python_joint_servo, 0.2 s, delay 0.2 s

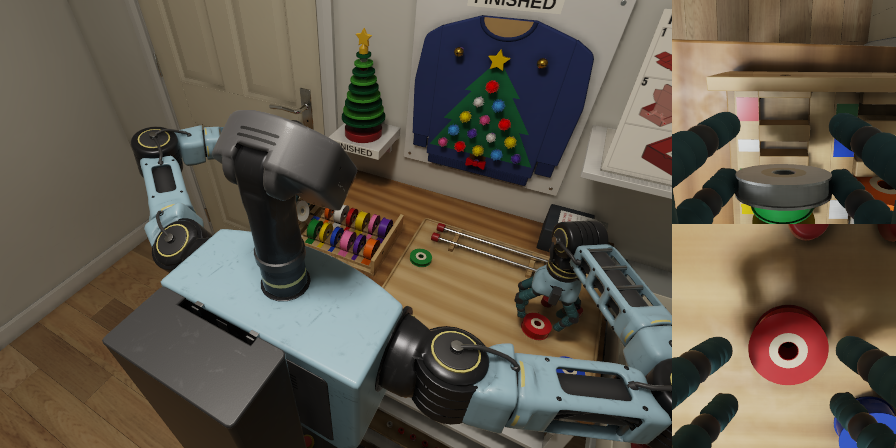R joints 85 75 -87 108 -92 88 -59, 441 -353 68, 0 0 -100, 2 -100 0, 56, tips 19 -36 131, 19 36 131, -19 35 131, -19 -36 131. L joints 114 60 -116 107 -85 87 45, 460 302 103, 0 12 -99, 100 3 0, 48, tips 19 32 131, 19 -32 131, -19 -34 131, -19 34 131. Torso joints 636. Base. Camera -216 -259 802, 63 40 -66, 51 -86 -4
right.servo_j([1.483, 1.315, -1.517, 1.886, -1.601, 1.541, -1.025])
right.gripper.move(0.056)
right.move_thumb(0.019, -0.036, 0.131)
right.move_index(0.019, 0.036, 0.131)
right.move_middle(-0.019, 0.035, 0.131)
right.move_ring(-0.019, -0.036, 0.131)
left.servo_j([1.996, 1.053, -2.025, 1.867, -1.486, 1.524, 0.790])
left.gripper.move(0.048)
left.move_thumb(0.019, 0.032, 0.131)
left.move_index(0.019, -0.032, 0.131)
left.move_middle(-0.019, -0.034, 0.131)
left.move_ring(-0.019, 0.034, 0.131)
torso.move(0.636)
base.move(0.000, 0.000, 0.000)

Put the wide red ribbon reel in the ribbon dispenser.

right.servo_j([1.432, 1.303, -1.543, 1.860, -1.635, 1.473, -1.036])
right.move_thumb(0.018, -0.036, 0.131)
right.move_index(0.019, 0.037, 0.131)
right.move_middle(-0.019, 0.036, 0.131)
left.servo_j([1.952, 1.057, -2.039, 1.866, -1.513, 1.474, 0.801])
left.move_thumb(0.019, 0.032, 0.132)
left.move_index(0.019, -0.033, 0.131)
left.move_middle(-0.019, -0.009, 0.125)
left.move_ring(-0.019, 0.009, 0.125)
